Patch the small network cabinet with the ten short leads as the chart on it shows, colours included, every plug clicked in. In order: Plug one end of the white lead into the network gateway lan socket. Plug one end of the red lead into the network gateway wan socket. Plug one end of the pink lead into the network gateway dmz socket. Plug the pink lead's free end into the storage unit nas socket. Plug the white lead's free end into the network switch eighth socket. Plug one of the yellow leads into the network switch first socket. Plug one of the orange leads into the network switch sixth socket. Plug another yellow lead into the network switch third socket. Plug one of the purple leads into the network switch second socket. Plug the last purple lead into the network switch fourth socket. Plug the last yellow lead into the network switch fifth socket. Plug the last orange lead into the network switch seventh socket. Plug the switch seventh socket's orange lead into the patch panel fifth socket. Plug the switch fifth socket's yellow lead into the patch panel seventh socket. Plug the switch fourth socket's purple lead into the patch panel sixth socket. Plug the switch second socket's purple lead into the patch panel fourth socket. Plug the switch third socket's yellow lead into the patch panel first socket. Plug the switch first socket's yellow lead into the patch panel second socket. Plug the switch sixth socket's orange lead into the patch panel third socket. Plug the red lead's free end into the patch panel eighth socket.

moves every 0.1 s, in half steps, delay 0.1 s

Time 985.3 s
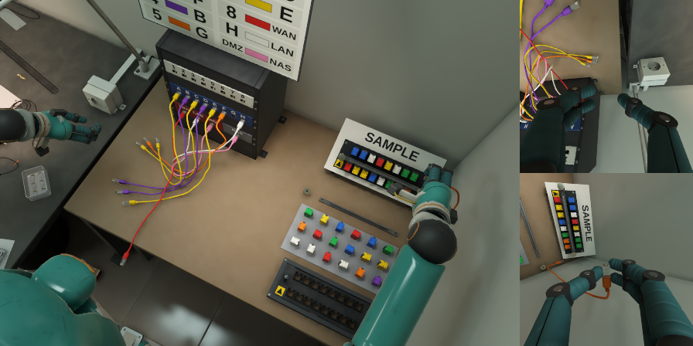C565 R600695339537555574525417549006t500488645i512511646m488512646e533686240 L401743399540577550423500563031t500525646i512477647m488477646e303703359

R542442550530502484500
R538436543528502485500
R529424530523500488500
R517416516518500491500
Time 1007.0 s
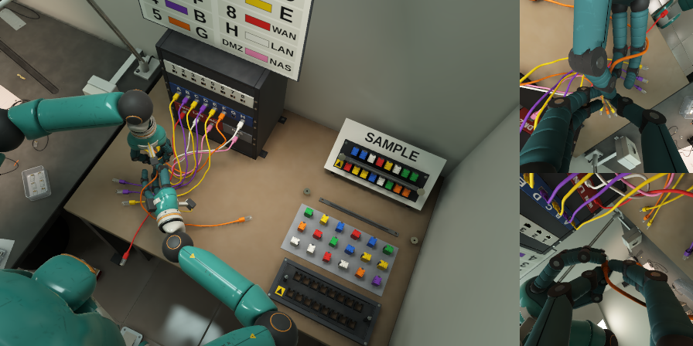C565 R445750371466510594453585474013t500491645i512510643m488532646e518730266 L445749376500600499405500469007t500512646i512488646m488488647e372703369

Rt500523489
Rt500522490i500478488
Rt500520490i500476487
hold
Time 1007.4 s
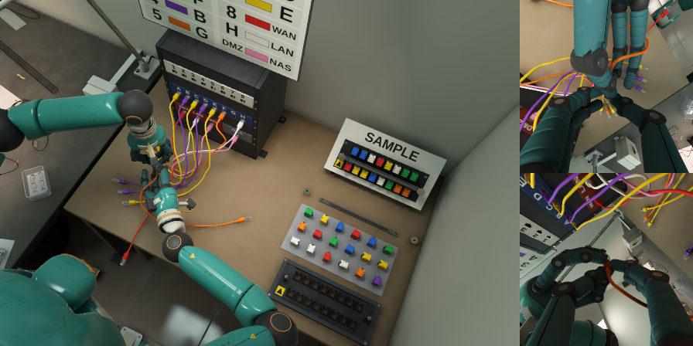C565 R445749371467510594453585474011t500495645i512512643m488532646e518729266 L445749376500600499405500469007t500513646i512489646m488488647e372703369

R500502500498500501500
hold
hold
hold
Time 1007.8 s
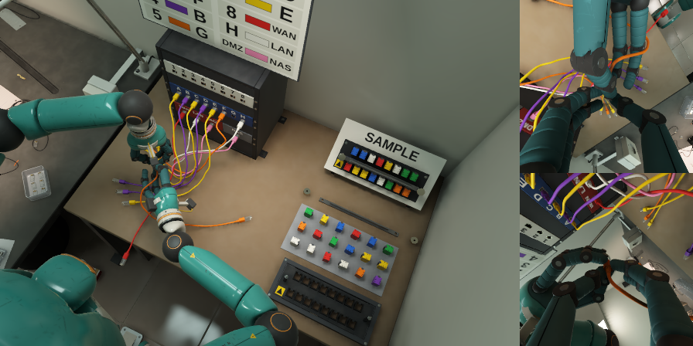C565 R446749372467510594453584474011t500495645i512512644m488532646e518729266 L445749376500600500405500469007t500513646i512489646m488488647e372703369

hold
hold
hold
hold
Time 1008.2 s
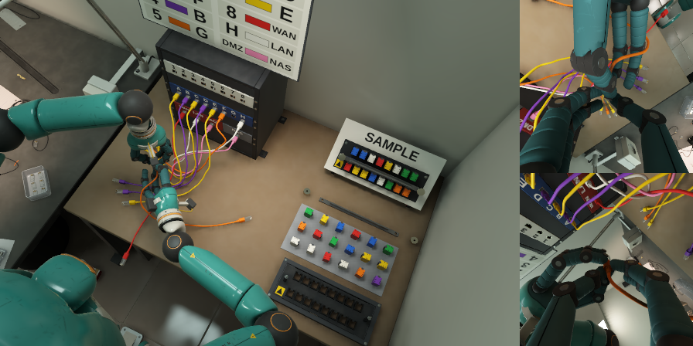C565 R446749372467510594453584474011t500495645i512512644m488532646e518729266 L445749376500600500405500469007t500513646i512489646m488488647e372703369

hold
hold
hold
Lt500491496i500506497m500507497
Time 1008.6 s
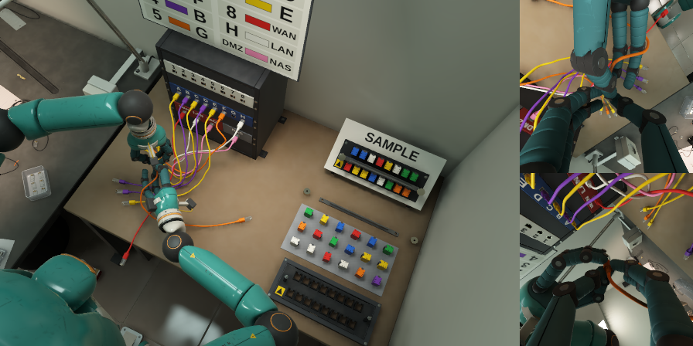C565 R446749371467510594453584474011t500495645i512512644m488532646e518729266 L445749376500600500405500469007t500513646i512489646m488488647e372703369

Lt500496499i500503499m500503499
Lt500501500i500499500m500499500
Lt500502500i500498500m500498500
Lt500503499i500497500m500497500
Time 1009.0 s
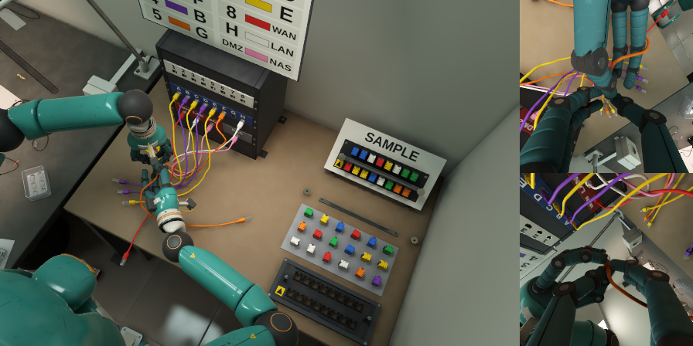C565 R445749371467510594453584474011t500495645i512513644m488532646e518729266 L445749376500600500405500469010t500515646i512488647m488487647e372703369

Lt500503499i500496500m500496500
Lt500509499i500490500m500490500
Li500491500
Lt500506500
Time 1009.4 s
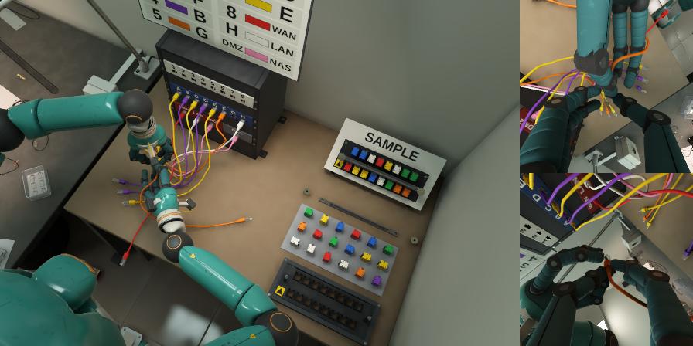C565 R445750371466510594453584474010t500495645i512513644m488532646e518729266 L445749376500600500405500469022t500521645i512481646m488481647e372703369

R500500500
L500498500
L500476500
L498446501e497452506
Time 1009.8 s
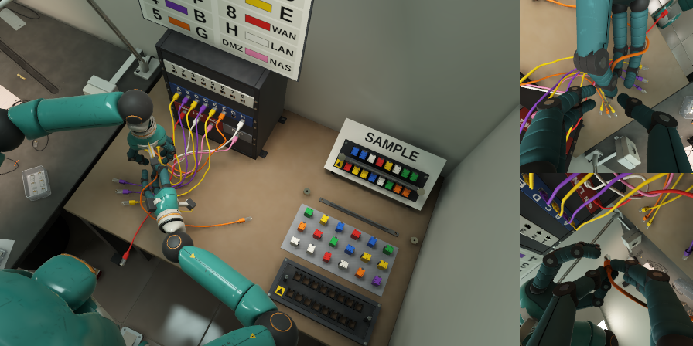C565 R445750371466510594453584474010t500495645i512513644m488532646e518729266 L445748376500600499405500469030t500524645i512477647m488477647e372702369

L474446511511512499500e469446514
L447468523520530496500e435470518
R522496502497508499500 L428492531527540495500e410490518
R551488507496516500500 L425504533531544495500
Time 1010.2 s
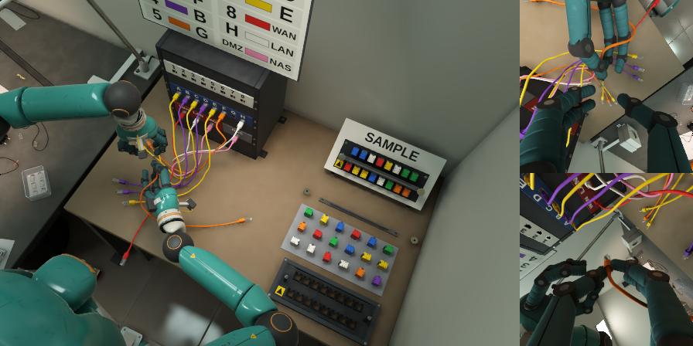C565 R446750371467511594453584474010t500495645i512513644m488532646e519728266 L438739380503599510401505484031t500524645i512477647m488477647e360694372

R574480508494524501500 L426508532533546494500
R588478508492528502500 L426512532533546494500
R591476511493530499500 L425512533533546494500e383512489
R592476512493530499500 L423512534533546494500
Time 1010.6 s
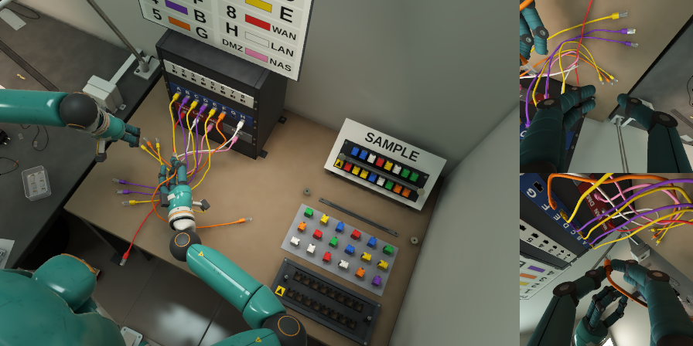C565 R461746373482514597448583478010t500495645i512513644m488532646e522723264 L424740387513594530402509515031t500524645i512477647m488477647e342694373

R592476515492530502500 L424512536533546494500
R590476520492530502500 L426510535533546494500
R572486543491528500500 L436510529529540494500
R551494571493526499500e480484560 L448508525522532495500
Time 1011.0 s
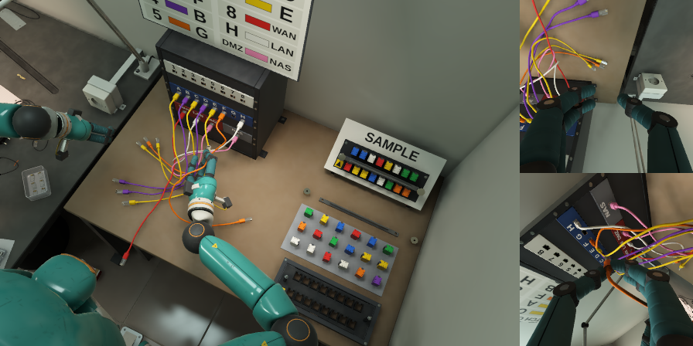C565 R481741376504520598444581486010t500495645i512513644m488532646e526715263 L408742395531583546413505550031t500524645i512477647m488477647e315694366

R532498578496518500500e473492564 L468506517514520497500
R522502568e477496546
R517500550e483496532
R511500535
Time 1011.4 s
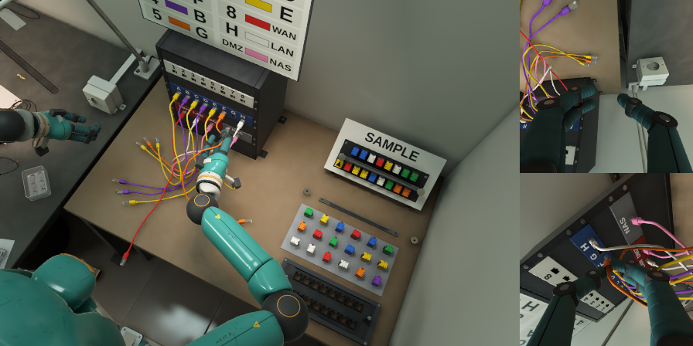C565 R490740393516523596442581490010t500495645i512513644m488532646e521712276 L400743399540577550423500563031t500524645i512477647m488477647e303692360

R506500520
hold
hold
hold
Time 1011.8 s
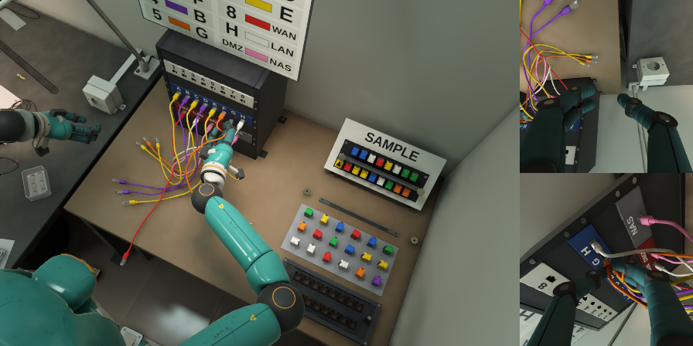C565 R492740396516524596442581490011t500495645i512513644m488533646e520712277 L401743399540577550422500563031t500524645i512477647m488477647e303692360

hold
hold
hold
hold
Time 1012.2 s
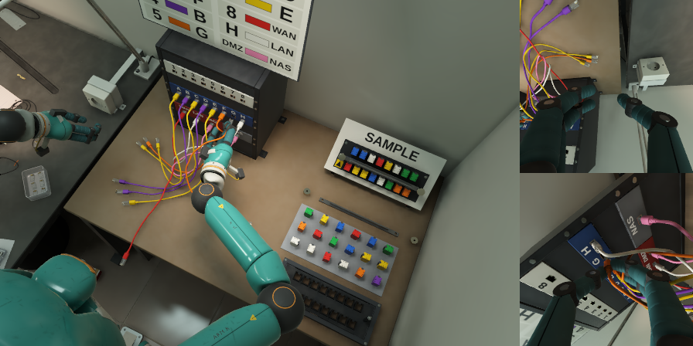C565 R492740396516523596442581490011t500495645i512513644m488533646e520712277 L401743399540577550422500563031t500524645i512477647m488477647e303692360

hold
hold
hold
hold
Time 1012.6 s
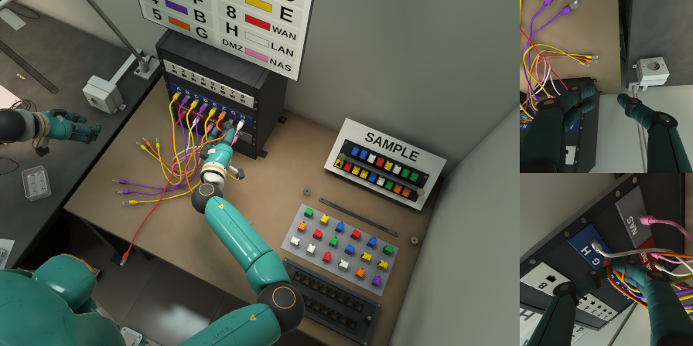C565 R492740396516523596442581490011t500495645i512513644m488533646e520712277 L401743399540577550422500563031t500524645i512477647m488477647e303692360

hold
R504498507501494502500
R508496511500490504500
R507496510501492502500
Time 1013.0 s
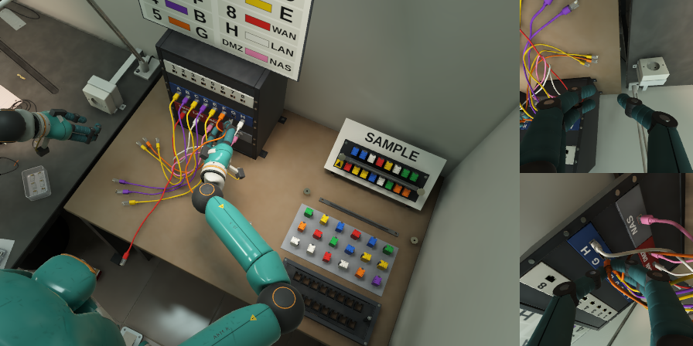C565 R492740397513523596442580489011t500495645i512513644m488533646e520711277 L401743399540577550422500563031t500524645i512477647m488477647e303692360

R505498509
R505498506
R505494502
R509494500
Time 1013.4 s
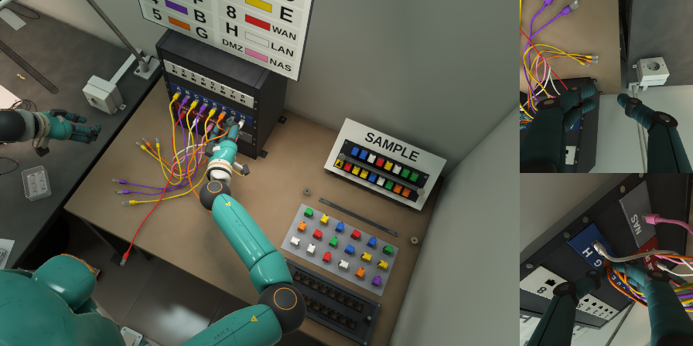C565 R493739398511523597442580487011t500495645i512513644m488534646e520711277 L401743399540577550422500563031t500524645i512477647m488477647e303692360

R507496501
R503500501508508498500
R499504503518516495500
R496506505524522494500
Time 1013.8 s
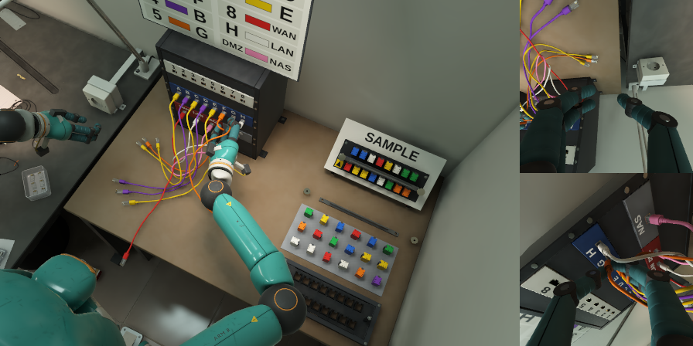C565 R494739398514519597442581492012t500496645i512514644m488536646e519715277 L401743399540577550422500563031t500524645i512477647m488477647e303692360

R493508508525524491500
R492510511527524491500
R492510511524522490500
R495506507515514494500
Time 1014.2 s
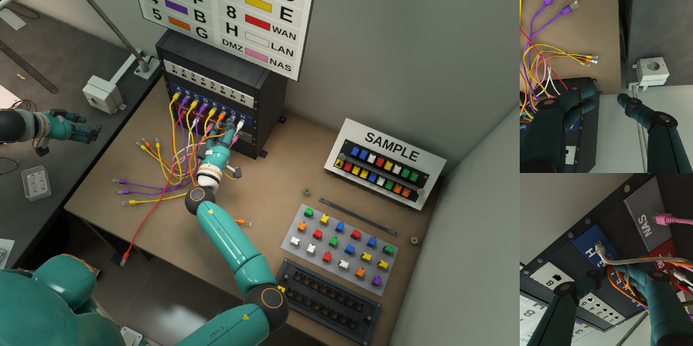C565 R493741399531501595448584516010t500496645i512514644m488533646e510729280 L401743399540577550422500563031t500524645i512477647m488477647e303692360

hold
hold
R502500504502500499500
hold
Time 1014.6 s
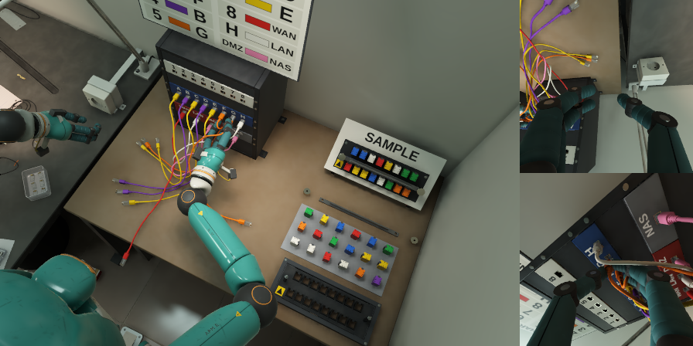C565 R492741399535497594450584522010t500496645i512514644m488533646e508730281 L401743399540577550422500563031t500524645i512477647m488477647e303692360

hold
hold
hold
hold
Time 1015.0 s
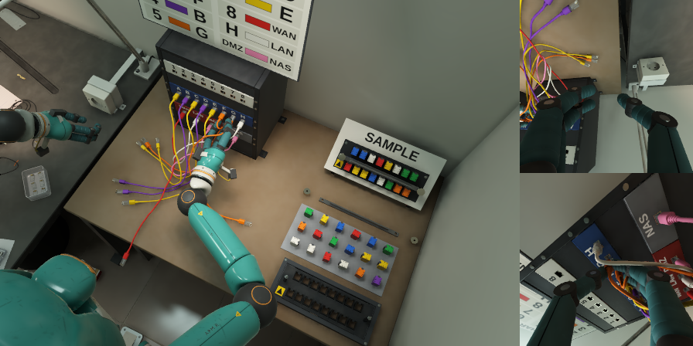C565 R492741399535496594450584522010t500496645i512514644m488533646e508731281 L401743399540577550422500563031t500524645i512477647m488477647e303692360

hold
hold
hold
hold
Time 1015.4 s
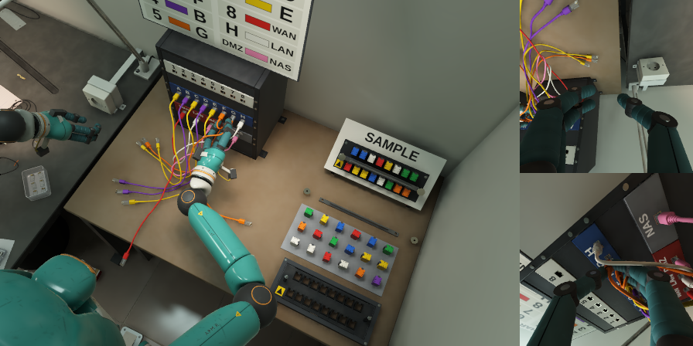C565 R492741399535496594450584522010t500496645i512514644m488533646e508731281 L401743399540577550422500563031t500524645i512477647m488477647e303692360

hold
hold
hold
hold
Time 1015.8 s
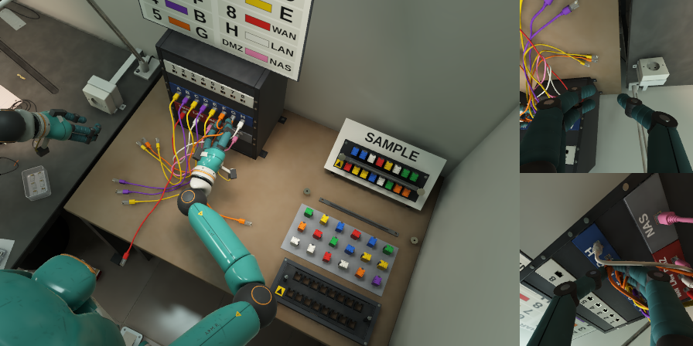C565 R492741399535496594450584522010t500496645i512514644m488533646e508731281 L401743399540577550422500563031t500524645i512477647m488477647e303692360

hold
hold
hold
hold
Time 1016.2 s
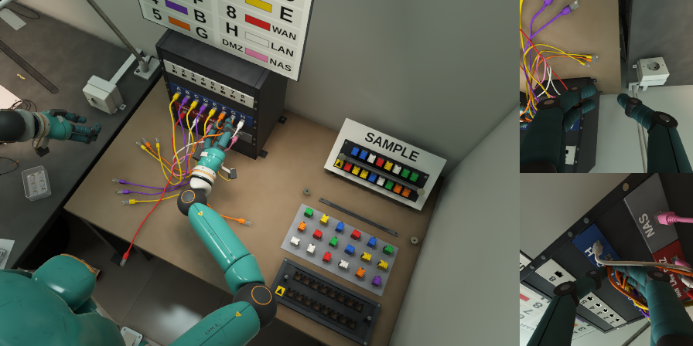C565 R492741399535496594450584522010t500496645i512514644m488533646e508731281 L401743399540577550422500563031t500524645i512477647m488477647e303692360

hold
hold
R504500507505500497500
R506502508508502494500
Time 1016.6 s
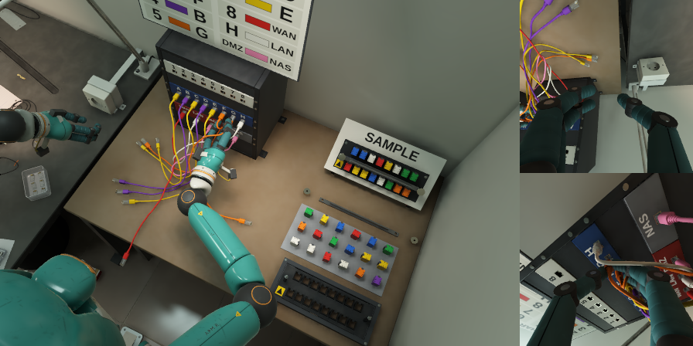C565 R492741399535496594450584522010t500496645i512514644m488533646e508731281 L401743399540577550422500563031t500524645i512477647m488477647e303692360

R510502511
R512500514
R513498516
R513498516
